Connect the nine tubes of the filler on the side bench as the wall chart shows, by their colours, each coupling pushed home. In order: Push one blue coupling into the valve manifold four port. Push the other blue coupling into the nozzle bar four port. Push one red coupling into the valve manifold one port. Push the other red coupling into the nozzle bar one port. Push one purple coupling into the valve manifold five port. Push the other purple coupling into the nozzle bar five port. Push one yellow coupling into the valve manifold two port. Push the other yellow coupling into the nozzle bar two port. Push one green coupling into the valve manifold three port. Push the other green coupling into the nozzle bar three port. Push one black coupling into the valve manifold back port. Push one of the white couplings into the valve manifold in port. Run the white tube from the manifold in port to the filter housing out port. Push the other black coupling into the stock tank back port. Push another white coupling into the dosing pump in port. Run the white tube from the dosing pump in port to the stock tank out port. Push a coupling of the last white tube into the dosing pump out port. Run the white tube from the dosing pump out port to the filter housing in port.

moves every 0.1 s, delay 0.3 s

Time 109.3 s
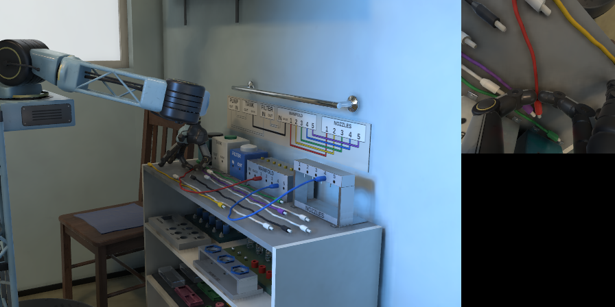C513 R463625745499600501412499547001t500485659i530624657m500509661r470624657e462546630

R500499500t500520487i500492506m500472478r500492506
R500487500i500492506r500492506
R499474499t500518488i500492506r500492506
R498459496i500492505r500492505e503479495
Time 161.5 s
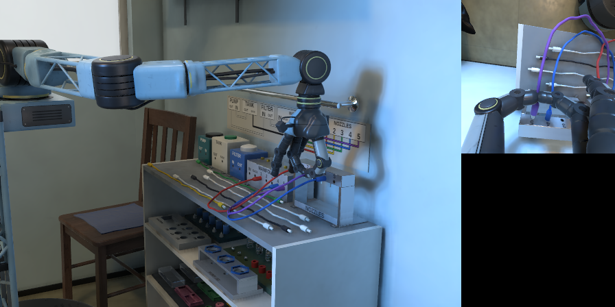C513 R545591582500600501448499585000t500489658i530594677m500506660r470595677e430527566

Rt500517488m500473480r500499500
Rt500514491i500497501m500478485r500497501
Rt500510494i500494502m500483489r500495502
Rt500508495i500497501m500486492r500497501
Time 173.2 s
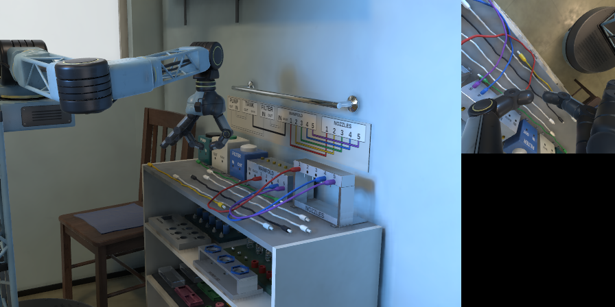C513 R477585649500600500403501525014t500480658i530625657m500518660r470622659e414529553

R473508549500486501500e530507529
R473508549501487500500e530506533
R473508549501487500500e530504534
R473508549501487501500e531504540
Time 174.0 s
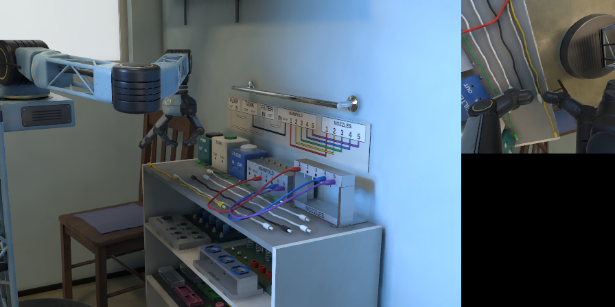C513 R454591692500600499401500484014t500480658i530625657m500518660r470622659e440532579

R474511549500489501500e525506554
R475511549501489501500e521507553
R475513548501490501500e517510554
R476519546500491501500e514512554
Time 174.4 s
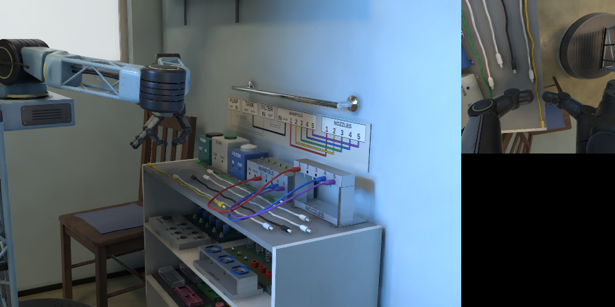C513 R443595714499600499406499466014t500480658i530625657m500518660r470622659e454534600

R479528540500494500500e508519548
R484535533501497500500
R491534521
R497527510
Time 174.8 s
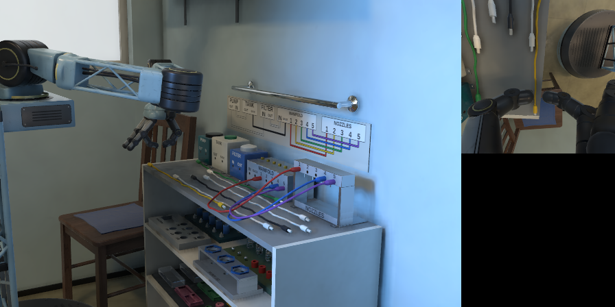C513 R432602735498600498412498453014t500480658i530625657m500518660r470622659e462538625

R500514503
hold
hold
hold
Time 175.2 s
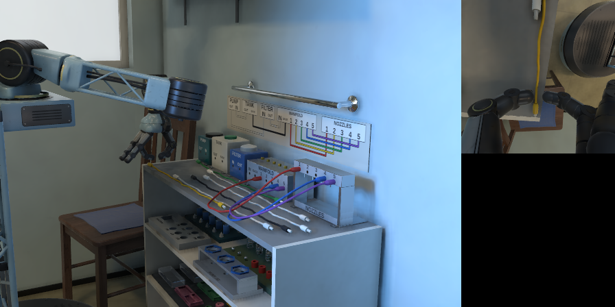C513 R428616746498600498413497450014t500480658i530625657m500518660r470622659e463546637

hold
R495502508500498500500e500506510
R490504515500497500500
R489509517500498500500
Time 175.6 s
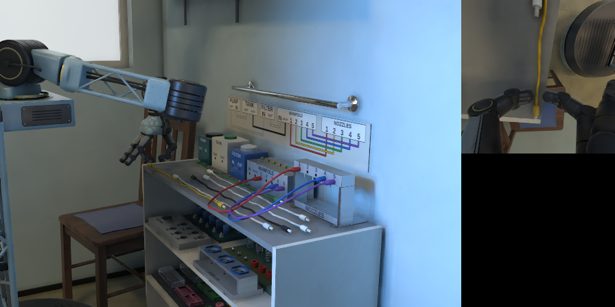C513 R428617746498600499413498450014t500480658i530625657m500518660r470622659e463546636

R491512514500498500500
R494513509
R497512505
R499510502
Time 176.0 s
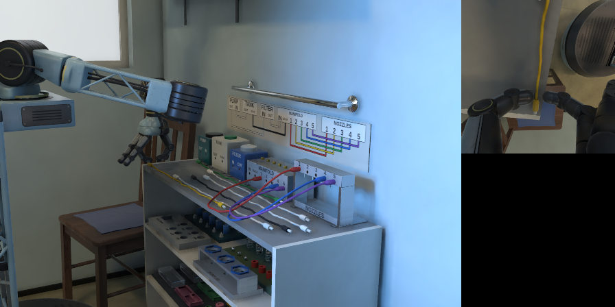C513 R425619751498600499415498448014t500480658i530625657m500518660r470622659e463548643

R500507501t500501500m500498500r500503498
Rt500504500m500495500
R500501500m500495500
Rt500504500m500495500
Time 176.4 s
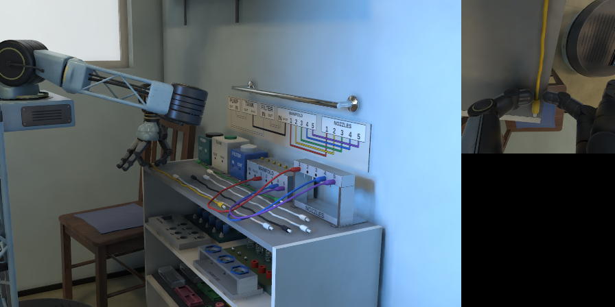C513 R424624754498600499415498447014t500480658i530625657m500518660r470622659e463551646

Rt500504500m500495500
Rm500495500
Rt500504500m500495500
Rt500504500m500494499
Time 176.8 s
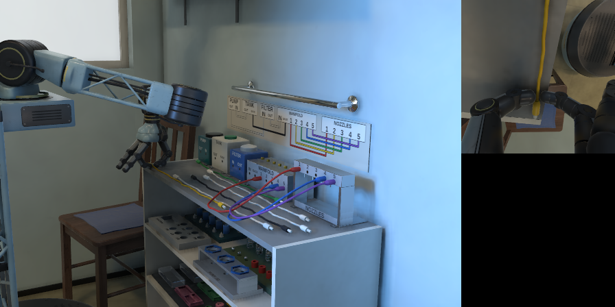C513 R424625754498600499415498447005t500484658i530625657m500512660r470624657e463551646

Rt500505500m500494499
Rt500504497i500499501m500492495r500499501
Rt500511492i500496503m500481487r500494505
Rt500518487i500492506m500471478r500493506
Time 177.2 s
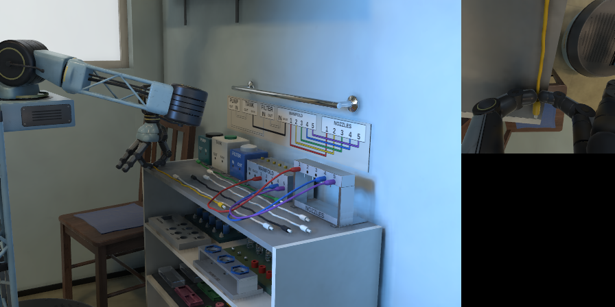C513 R423625754498600499415498447000t500486659i530625657m500510661r470625657e463551646

R499498500t500518487i500493506m500471477r500492506
R500487500i500492506m500473479r500492506e501497499
R502474500501501499500t500515491i500492506m500477484r500492506e502490499
R509461503502504498500t500511493i500492506m500482488r500492505e504480500
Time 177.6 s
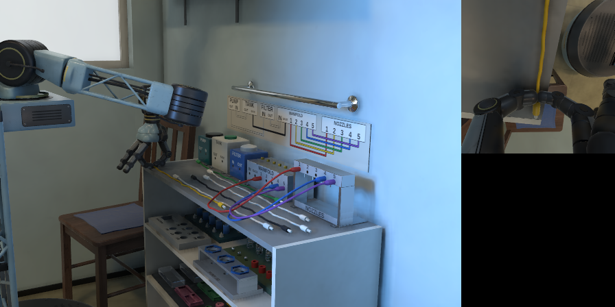C513 R424625754498600499415498447000t500488657i530620661m500506659r470620661e463551646

R517452505502508496500t500508495i500492505m500486492r500492505e506472499
R521450506504512494500t500510494i500492505m500484490r500492505e505471498
R522450506505515493500t500512493m500481487r500492505e504474497
R517448503506515492500t500514492i500494503m500478485r500492504e503473497
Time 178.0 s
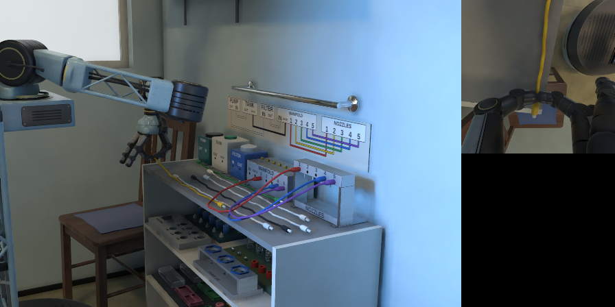C513 R425614754500600501414500449000t500489657i530611668m500506659r470610668e464546646

R511446500507514491500t500515490i500496502m500476482r500493503e503469495
R506445497509513490500t500517489i500496502m500473480r500495502e502468492
R504445497510513489500t500518488i500496502m500472479r500496502e502469492
R503445496511513489500e500468494
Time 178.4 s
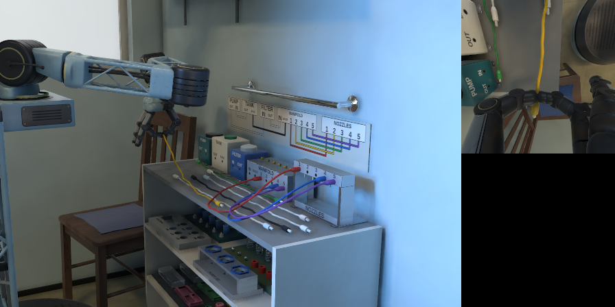C513 R434592757511599507406512468000t500489657i530603673m500506660r470600674e466534644

R503446496513513488500e499471493
R503445495514514488500i500498500e499470492
R503446495515514489500e498472493
R503446496516514489500i500498501e497472496
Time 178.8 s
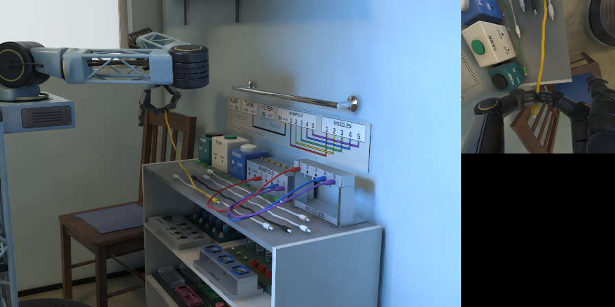C513 R437568755529594517405530490000t500489657i530598675m500506659r470595676e466521641

R504446497517514489500e498475496
R505447498519515491500e498479496
R506450499521516494500i500499500e496479497
R508455500523517496500e492464487
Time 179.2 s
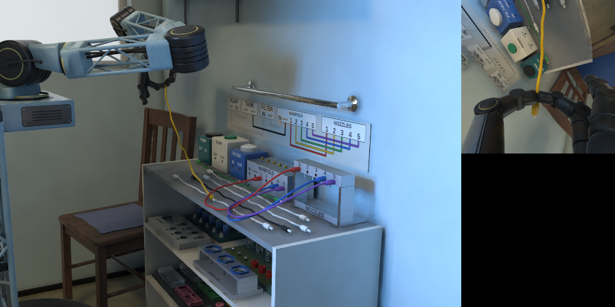C513 R439543753549582529413545519000t500489657i530596676m500506659r470594677e465508638

R510459501524516497500e486452480
R511461502524515498500e489466485
R513463504525514500500
R516462506523512501500
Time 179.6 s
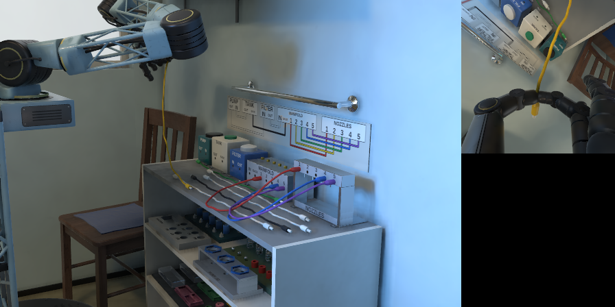C513 R442521753565566538426542553000t500489657i530594676m500506659r470594677e463497635

R517461506519510501500
R516463507514507500500
R516468508509504500500
R515474507506502500500
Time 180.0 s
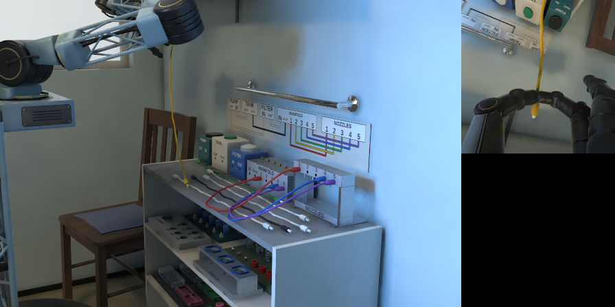C513 R448504755575550544441519579000t500489657i530594676m500506659r470594677e461489631

R513479505504502499500t500517489m500474481
R511484505503501499500t500515490i500499500m500476483r500499500
R509487505t500512493i500496502m500481488r500496501
R507490503501500500500t500509495i500496502m500486492
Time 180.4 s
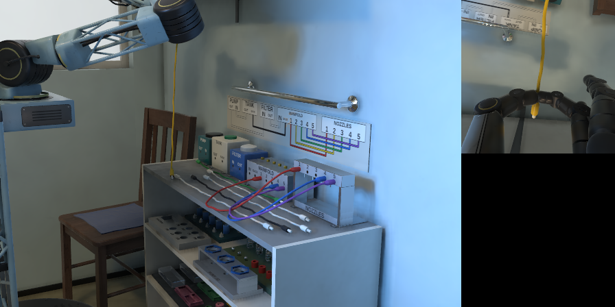C513 R455489758577544545447505585000t500489657i530594676m500506659r470594677e461488632

R504493502i500499501r500499500
R502496501i500501499r500502500
R502498501i500502499r500503499
R501499500i500502499
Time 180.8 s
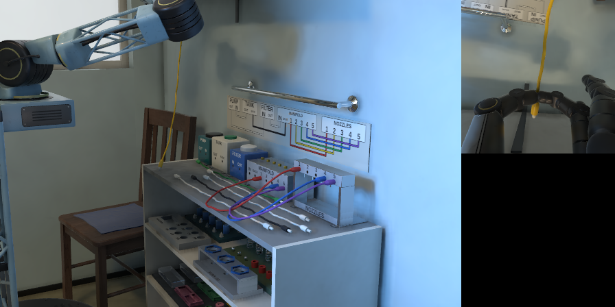C513 R459483759578543546448503586000t500488658i530591678m500506660r470591677e460486632

Ri500502499r500501499
hold
Rr500501500
Ri500501500
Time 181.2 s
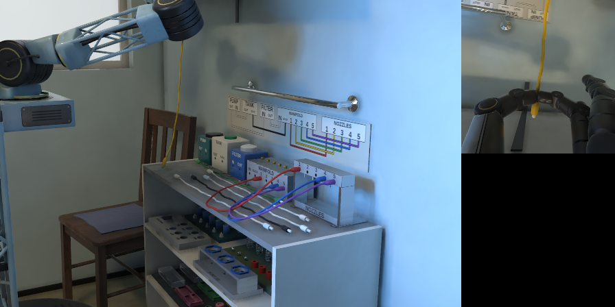C513 R460482760578542546448503586000t500488658i530593677m500506660r470593677e460486632

hold
hold
R507497498500501500500
R512495494
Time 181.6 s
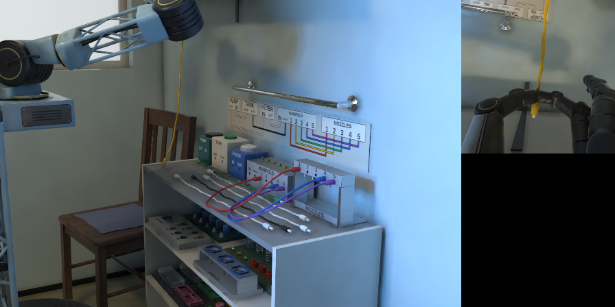C513 R460482760578542546448503586000t500488658i530594676m500506660r470594676e460486632

R500497485
R483500476
R473502473
R473504473t500511493m500483489
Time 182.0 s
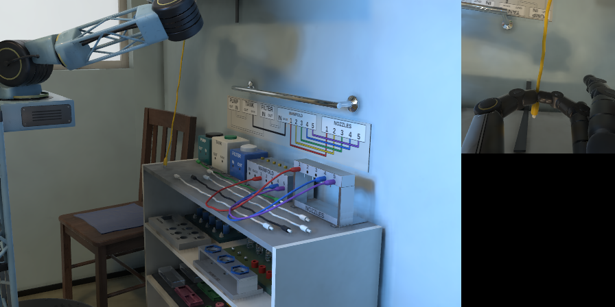C513 R463481759579542545449503586000t500488658i530595676m500506660r470594676e460487630

R484507472499500502500t500513492m500480487e493498477
R496510469498501504500t500514490m500478484e486492461
R511517465495501509500t500516489m500475482e486504456
R521523464492500514500t500518488m500473480
